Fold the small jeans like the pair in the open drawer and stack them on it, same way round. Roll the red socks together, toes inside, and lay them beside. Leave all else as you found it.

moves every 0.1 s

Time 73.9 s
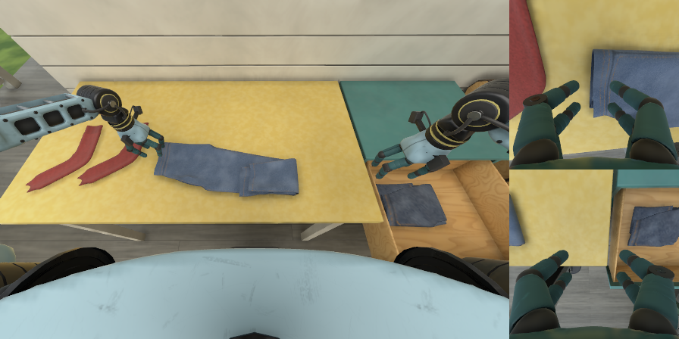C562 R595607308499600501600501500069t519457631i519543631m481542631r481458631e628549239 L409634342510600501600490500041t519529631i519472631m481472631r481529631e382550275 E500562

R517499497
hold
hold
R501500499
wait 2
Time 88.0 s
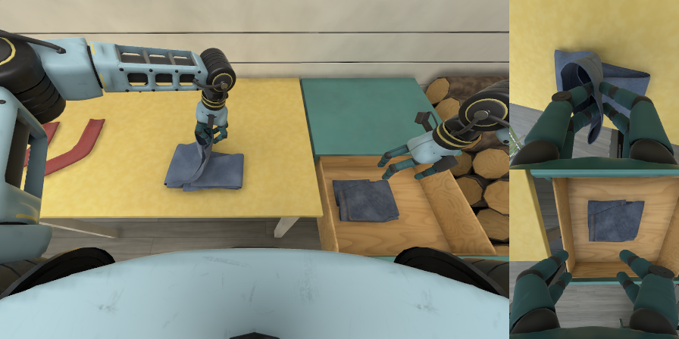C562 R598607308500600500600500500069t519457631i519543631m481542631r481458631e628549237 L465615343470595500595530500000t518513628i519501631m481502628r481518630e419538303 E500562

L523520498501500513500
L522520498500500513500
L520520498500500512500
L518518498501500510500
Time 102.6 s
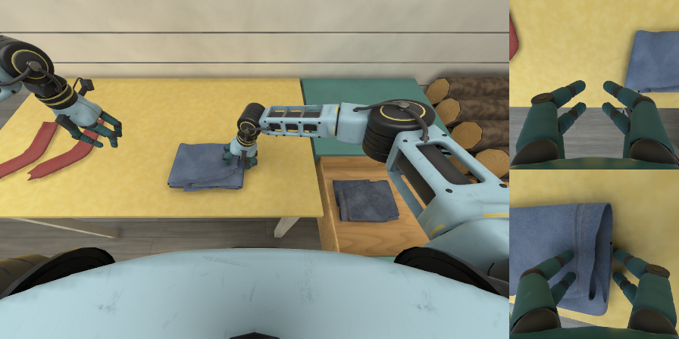C562 R485643336475597501597525496053t519465631i519535631m481535631r481464631e565565305 L397602330500600500600500500023t518520631i519480631m481480631r481520631e375544256 E500562

R500500499500500504500t500505500i500495500m500495500r500505500
R501500499500500504500t500505500i500495500m500495500r500505500
R501500499500500504500t500505500i500495500m500495500r500505500
R500500499501500505500t500505500i500495500m500495500r500505500
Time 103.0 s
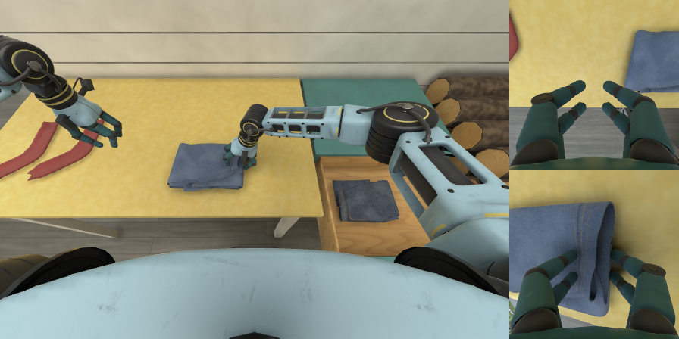C562 R485643336471596501595529496044t519470631i519530631m481530631r481467632e567566305 L397602330500600500600500500023t518520631i519480631m481480631r481520631e375544256 E500562

R500499499501500506500t500505500i500495500m500495500r500505500
R500500499500500506500t500505500i500494500m500495500r500506500
R501500499500500507500t500505500i500494500m500495500r500506500
R501500499500500508500t500505500i500494499m500495500r500506499
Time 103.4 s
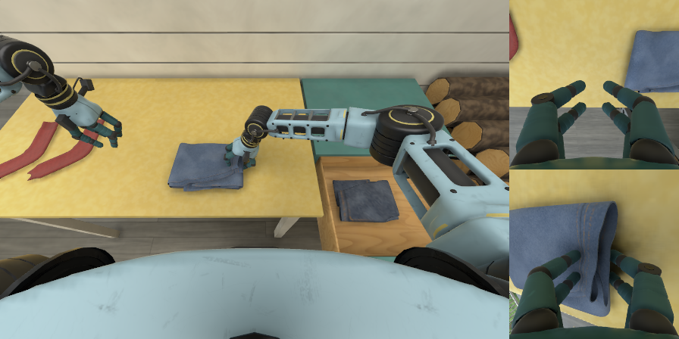C562 R485643336465594502594535496035t519474631i519526631m481526631r481471632e570567304 L397602330500600500600500500023t518520631i519480631m481480631r481520631e375544256 E500562

R500500499501500509500t500505500i500494499m500495500r500507499
R501500499501500510500t500505500i500494500m500495500
R500500499501500511500t500506500m500495500r500506500
R501501499500500510500t500506500i500495500m500494500r500506500
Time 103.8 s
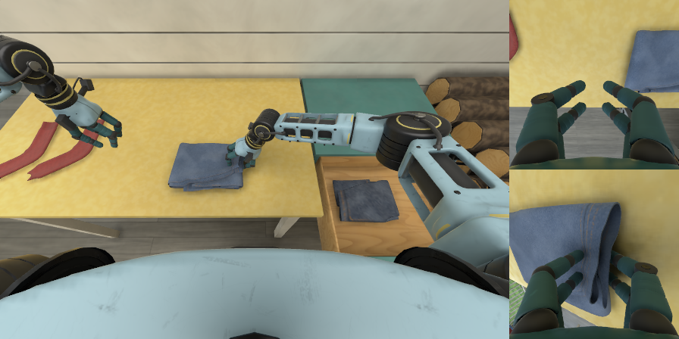C562 R484643336454589502589546496025t519479632i519521632m481522631r481475631e574570302 L397602330500600500600500500023t518520631i519480631m481480631r481520631e375544256 E500562

R500501499500500509500t500506500i500494500m500494500r500506500 L501499499
R500501499t500507499i500493499m500494499r500507499
R499501499t500508499i500493499m500494499r500507499
Rt500508499i500493499m500494499r500507499
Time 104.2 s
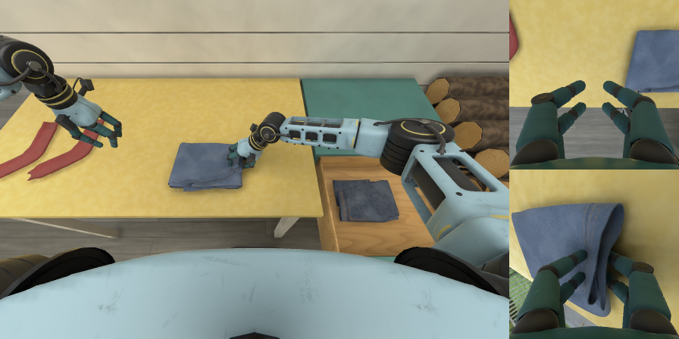C562 R484644336448585502585552496017t519484632i519517632m481518631r481479632e577572301 L397602330500600500600500500023t518520631i519480631m481480631r481520631e375544256 E500562

R499500499t500502499i500498499r500507499
Rm500494500r500507499
Rr500507499
Rt500508497i500490497m500492497r500510497
Rt500519492i500473488m500475488r500526488
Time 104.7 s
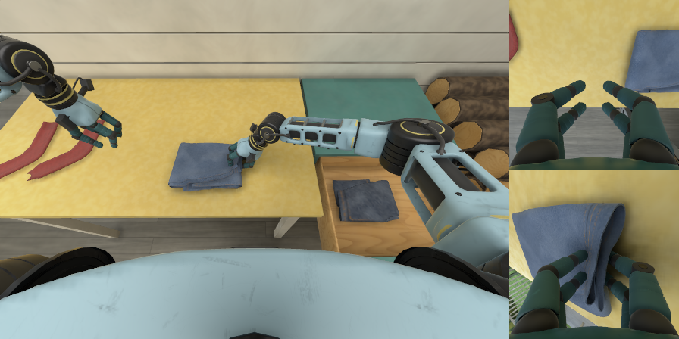C562 R484644336448585502585552496017t519485631i519517631m481515632r481482632e577572301 L397602330500600500600500500023t518520631i519480631m481480631r481520631e375544256 E500562

Rt500528485i500461475m500463475r500540475
Rt500529482i500460471m500462471r500542470
Ri500462472m500464473r500541471
Ri500463473
Rm500465474
hold
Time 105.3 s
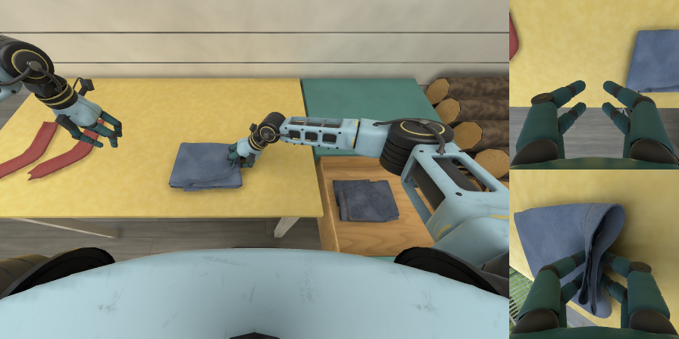C562 R484643336447585502585553496008t519487630i519511629m481510629r481485631e577572301 L397602330500600500600500500023t518520631i519480631m481480631r481520631e375544256 E500562

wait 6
R501498499
R500495499
R500490499500501501500
R499485499
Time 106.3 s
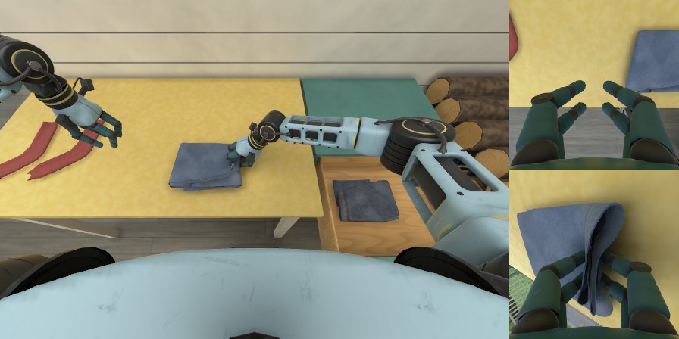C562 R483641336447585502585553496008t519487630i519511629m481510629r481485631e577571301 L397602330500600500600500500023t518520631i519480631m481480631r481520631e375544256 E500562

R499479499
R498476499500500501500
R498475499
R498474499
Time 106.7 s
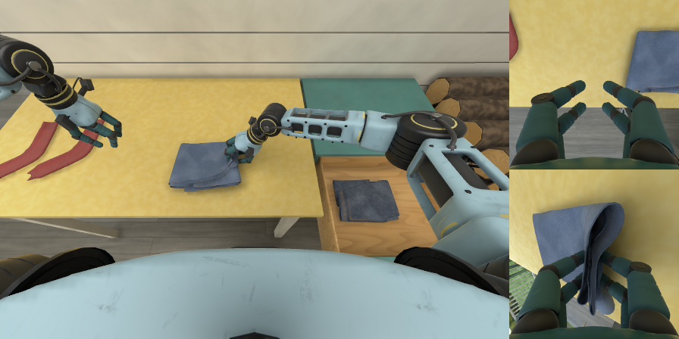C562 R482634336446584503584554496008t519487630i519511629m481510629r481485631e578568302 L397602330500600500600500500023t518520631i519480631m481480631r481520631e375544256 E500562

R498473499500500499500
R498473499500500498500
R498473499500500497500
R498474499500500497500
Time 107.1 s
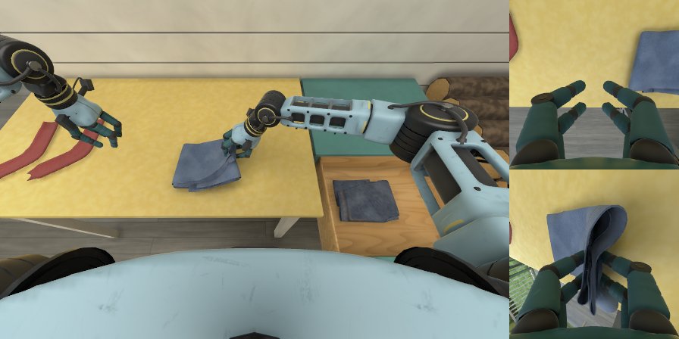C562 R481625336448586503586552496008t519487630i519511629m481510629r481485631e578564303 L397602330500600500600500500023t518520631i519480631m481480631r481520631e375544256 E500562

R498474499500500497500
R498474499500500497500
R498475499499499497500
R498477499t500528483
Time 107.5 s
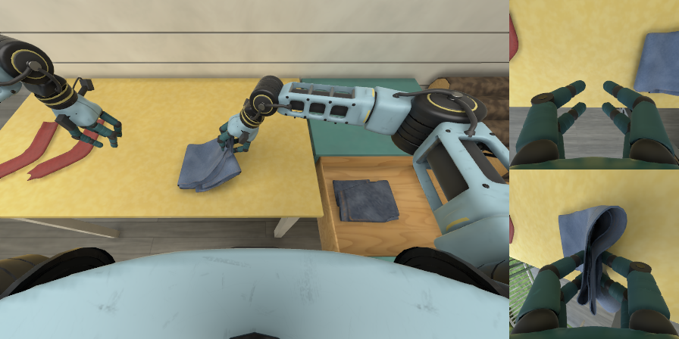C562 R481618336451587503587549496008t519487630i519511629m481510629r481485631e577559304 L397602330500600500600500500023t518520631i519480631m481480631r481520631e375544256 E500562

R499482499499500498500
R500486499
hold
hold
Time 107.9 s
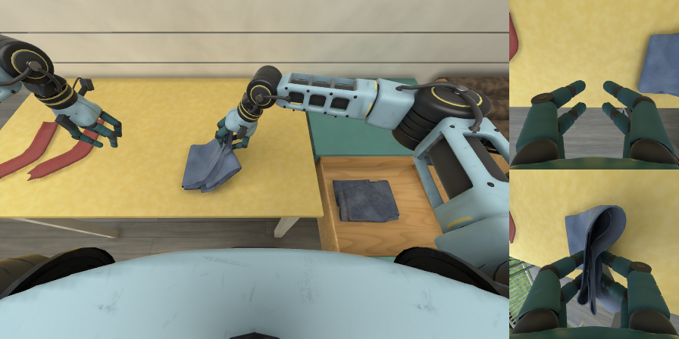C562 R480613336453588502588547496008t519487630i519511629m481510629r481485631e576557305 L397602330500600500600500500023t518520631i519480631m481480631r481520631e375544256 E500562

hold
hold
R501496499500500499500
R501493498500500498500
R501489498500500497500
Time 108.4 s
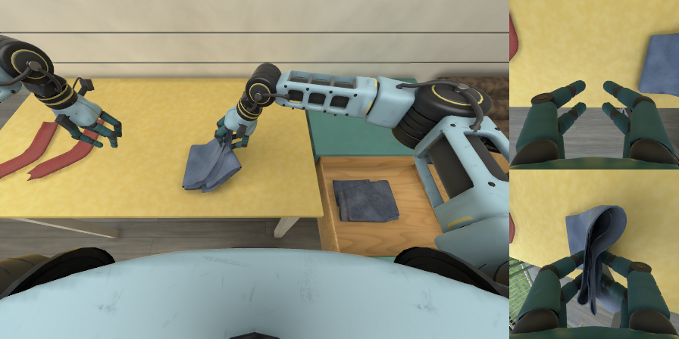C562 R480612336454589502589546496008t519487630i519511629m481510629r481485631e576556305 L397602330500600500600500500023t518520631i519480631m481480631r481520631e375544256 E500562

R501487498500500497500
R501485498500500496500
R501483498500500495500
R501481498500500494500
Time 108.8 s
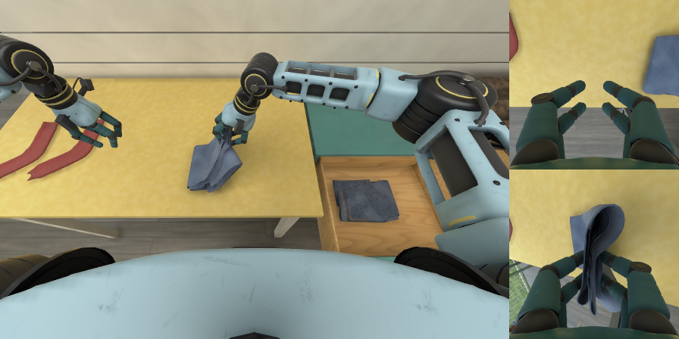C562 R480607336459591502591541496008t519487630i519511629m481510629r481486631e574553306 L397602330500600500600500500023t518520631i519480631m481480631r481520631e375544256 E500562

R501480498499500493500
R502478498499500492500
R502476498499500492500
R502475497500500491500
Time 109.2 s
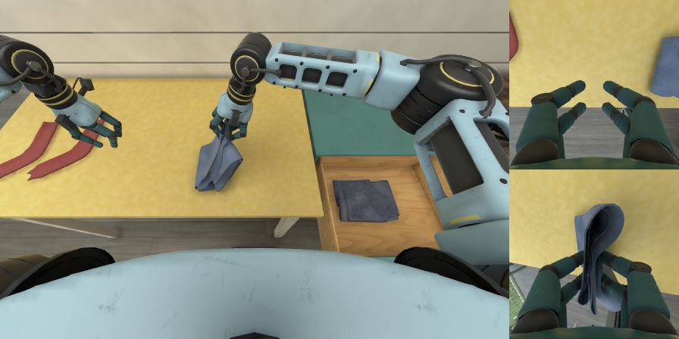C562 R480600336467594501594533496008t519488630i519511629m481510629r481486631e571548307 L397602330500600500600500500023t518520631i519480631m481480631r481520631e375544256 E500562

R503474497500501491500e486477501
R505475496499502490500 Le502495502
R508474495499504490500
R514473494498506490500
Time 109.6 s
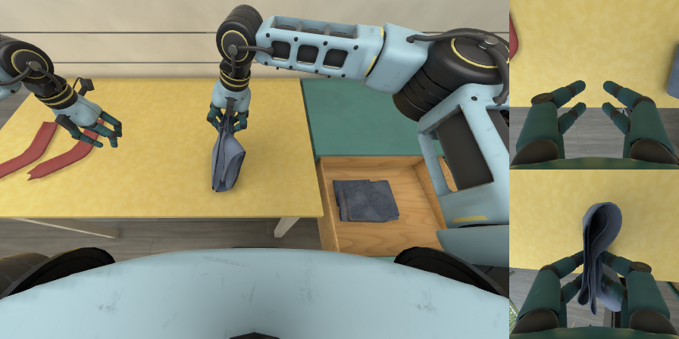C562 R482592335478598501597522493007t519488630i519511629m481510629r481486631e567540307 L398602330500600500600500500023t518520631i519480631m481480631r481520631e375543256 E500562

R520472494498508489500
R528472493498509489500
R534473493498510488500
R538478492498510488500
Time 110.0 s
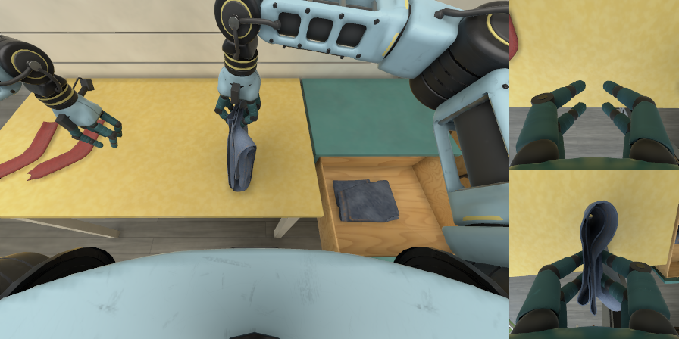C562 R491584333490600501598510482007t519488630i519511629m481510629r481486630e568534306 L398602330500600500600500500023t518520631i519480631m481480631r481520631e375543256 E500562

R539483492498511488500
R537489492498513491500
R535493493499516495500
R534496493499518498500
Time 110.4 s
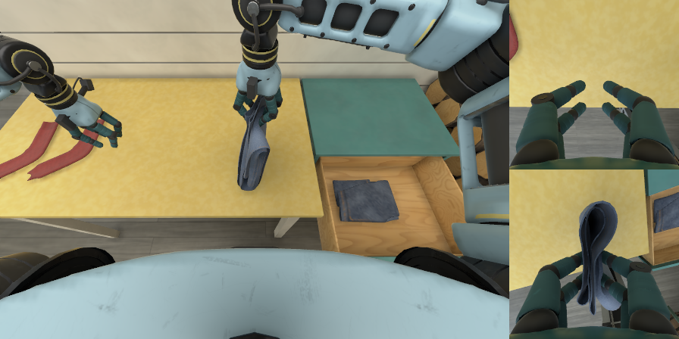C562 R504580331499600501595501467007t518488630i519511629m481510629r481486630e575530304 L397602330500600500600500500023t518520631i519480631m481480631r481520631e375543256 E500562

R533497493499519499500
R533498493499519499500
R532498493499519499500
R532498493500519500500
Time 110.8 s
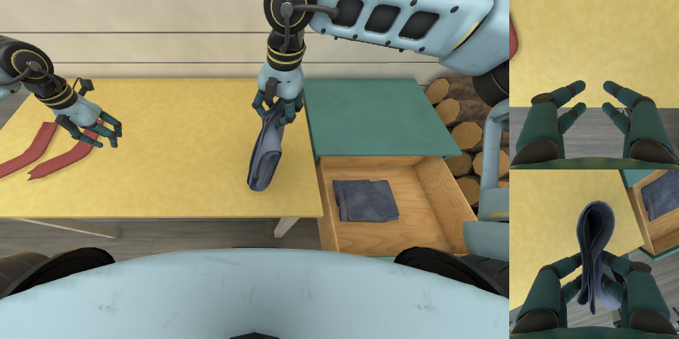C562 R514580329500600500585500448007t518488630i519511629m481510629r481487630e584529301 L397602330500600500600500500023t518520631i519480631m481480631r481520631e375543256 E500562

R532498493500520500500
R532498494500520500500
R532498494499519500500
R532498494499519500500
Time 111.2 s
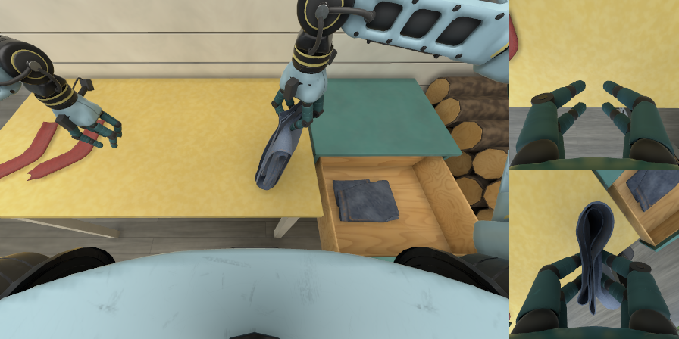C562 R524580327500600500572500430007t518488630i519511629m481510629r481487630e593530296 L397602330500600500600500500023t518520631i519480631m481480631r481520631e375543256 E500562

R531498493499519500500
R531498493500519499500
R531498493500519499500r500538472
R531498494500520499500
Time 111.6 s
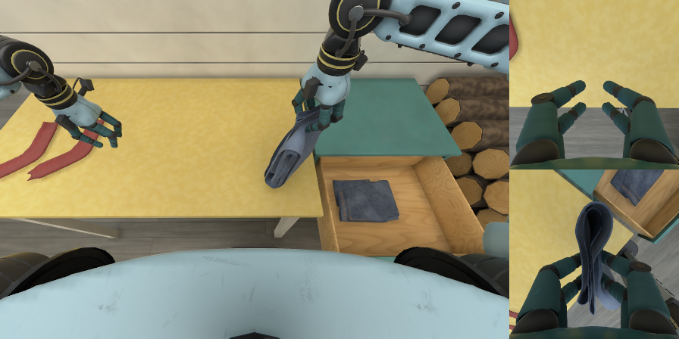C562 R535579325500600500555500416007t518488630i519511629m481510629r481487630e602531291 L397602330500600500600500500023t518520631i519480631m481480631r481520631e375543256 E500562

R531498494500520500500
R531498494500519500500
R532498493500519500500e520501479
R532498493499519500500
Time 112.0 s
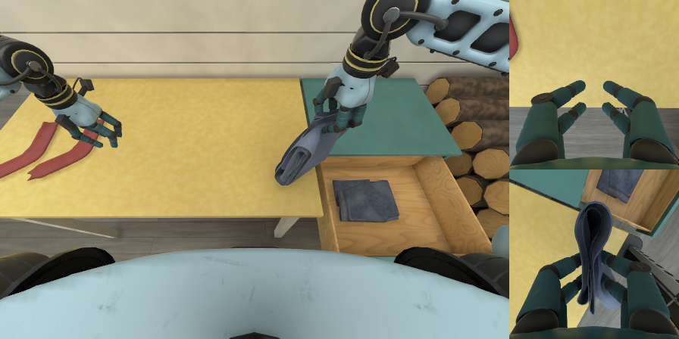C562 R545579323500600500535500406007t518488630i519511629m481510629r481487630e609532284 L397602330500600500600500500023t518520631i519480631m481480631r481520631e375543256 E500562

R531498493499519500500
R531499494500519500500
R531499494500519499500
R531499494500520499500
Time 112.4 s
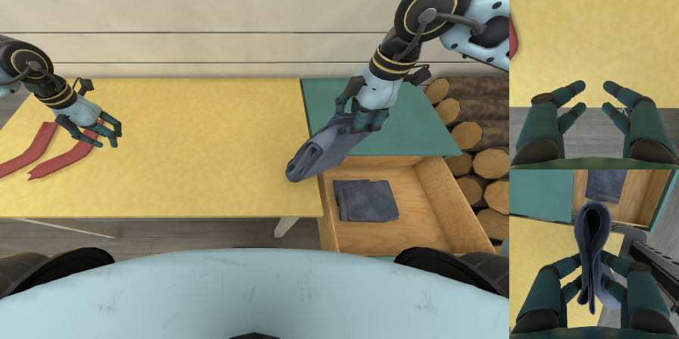C562 R555579322500600500514500401006t518488630i519511629m481510629r481487630e615533276 L397602330500600500600500500023t518520631i519480631m481480631r481520631e375543256 E500562

R531498493500520500500
R531498493500520500500
R532498493500519500500
R532499494500519500500
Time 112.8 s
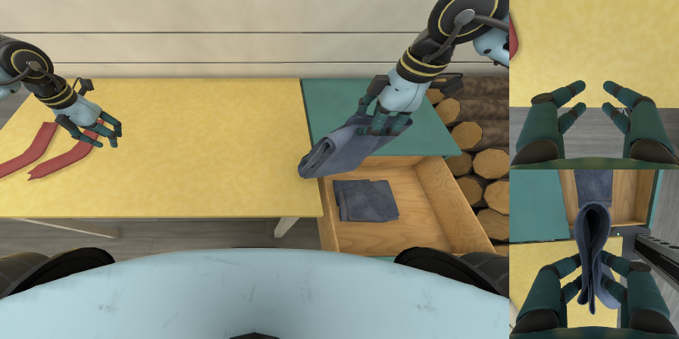C562 R566579320500600500492500400006t518488630i519511629m481510629r481487630e620536269 L397602330500600500600500500023t518520631i519480631m481480631r481520631e375543256 E500562

R532499494500519500500
R532499494500519499500
R532499494500519499500
R532499494500519499500
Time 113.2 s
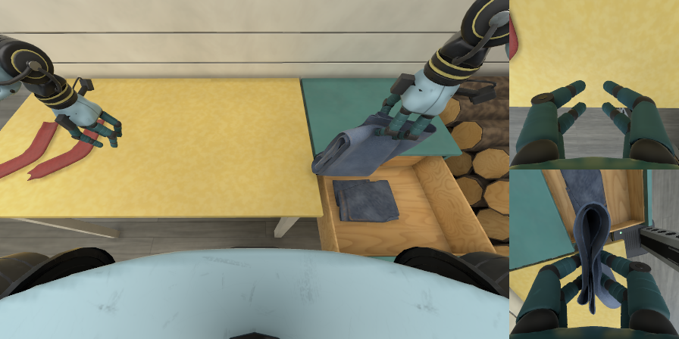C562 R576579318500600500470500404006t518488630i519511629m481510629r481487630e624539261 L397602330500600500600500500023t518520631i519480631m481480631r481520631e375543256 E500562

R532500493500520500500
R532500493500520500500
R532501493500520500500
R532501493500519499500
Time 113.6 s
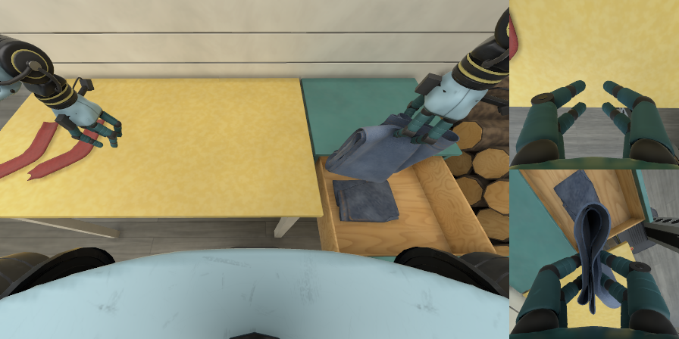C562 R586580317499600500452500412006t518488630i519511629m481510629r481487630e626542254 L397602330500600500600500500023t518520631i519480631m481480631r481520631e375543256 E500562

R532501494500519499500
R532501494500519499500i500464474
R532502494500519500500
R533502493500520500500
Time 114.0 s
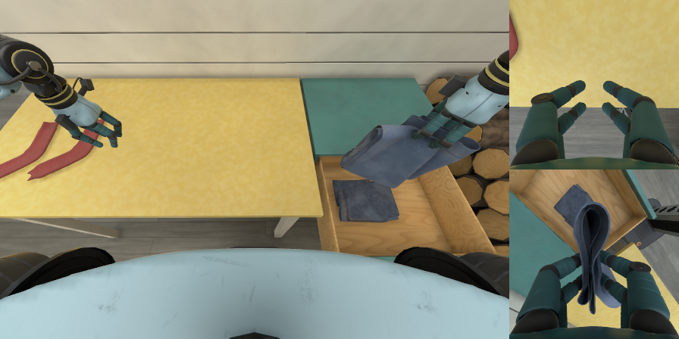C562 R598581315500600500432499426006t518488630i519511629m481510629r481487630e627545247 L397602330500600500600500500023t518520631i519480631m481480631r481520631e375543256 E500562

R533502493500520499500
R533502493500520499500
R532502494500519499500
R532503494501519499500
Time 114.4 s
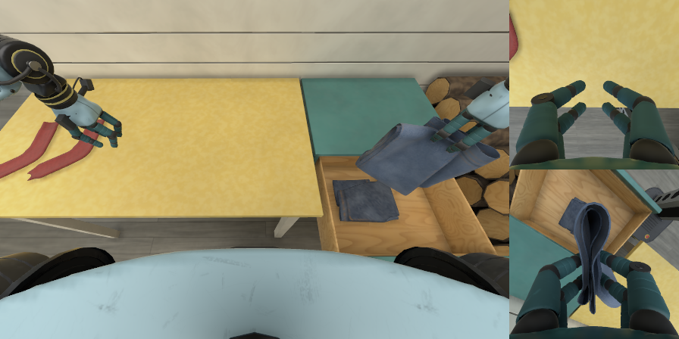C562 R609582313500600499418499443006t518488630i519510629m481510629r481488630e628547242 L397602330500600500600500500023t518520631i519480631m481480631r481520631e375543256 E500562

R531503494501519499500
R531503494501518500500
R529502494500517500500r500537473
R528502494500516500500
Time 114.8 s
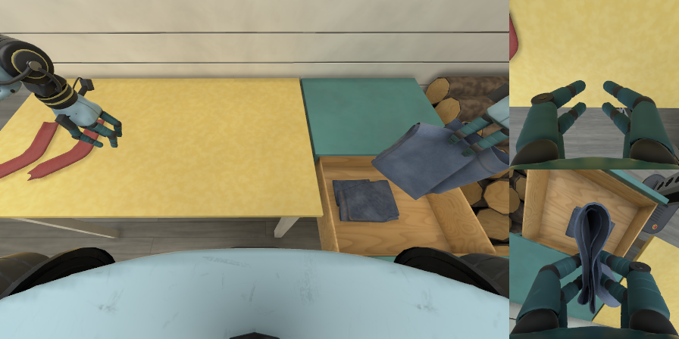C562 R620583311499600500408499461006t518488630i519510629m481510629r481488630e628548238 L397602330500600500600500500023t518520631i519480631m481480631r481520631e375543256 E500562

R526502495500516499500e500506495 Le499500501
R524502495500515499500
R523502495500514499500
R521502495500513499500
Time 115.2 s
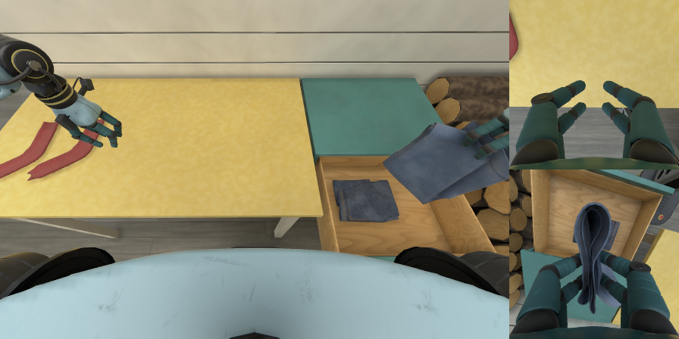C562 R628585310500600499403499477006t518488630i519510629m481510629r481488630e628549237 L397602330500600500600500500023t518520631i519480631m481480631r481520631e375543256 E500562

R520501496500512499500
R517501496501511499500t501527484
R516501497501510499500
R514501497501509500500
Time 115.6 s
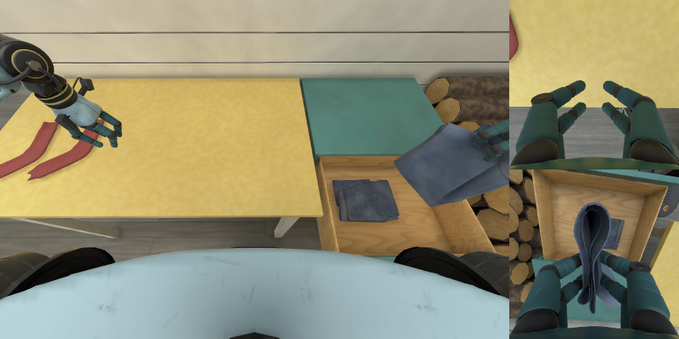C562 R634586309500600500401500489006t518488630i519510629m481510629r481488630e627550236 L397602330500600500600500500023t518520631i519480631m481480631r481520631e374543256 E500562

R513500497500508500500
R511500497500507500500
R509500497500506499500
R507500498501506499500
